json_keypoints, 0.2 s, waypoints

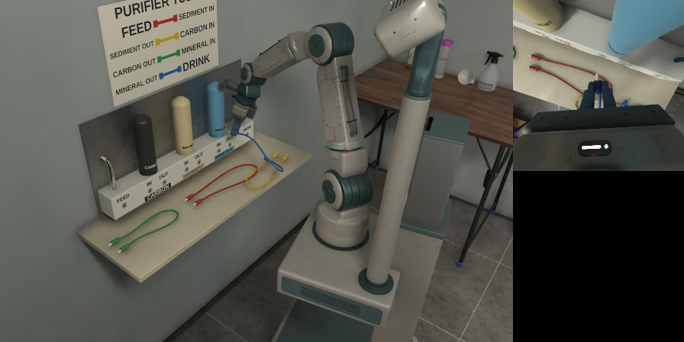R 511 -211 160, 28 5 -96, 17 -99 -1, 13. Base. Camera -137 1039 928, 34 -76 -55, -91 -42 1
{"arm": {"points": [477.1, -217.3, 274.7, 508.4, -194.5, 160.0, 514.0, -227.1, 159.8]}, "base": [0.0, 0.0, 0.000]}

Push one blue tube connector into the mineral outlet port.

{"arm": {"points": [474.3, -232.2, 230.7, 510.0, -223.7, 115.9, 509.0, -244.0, 115.9]}, "base": [0.1, 0.0, 0.000]}
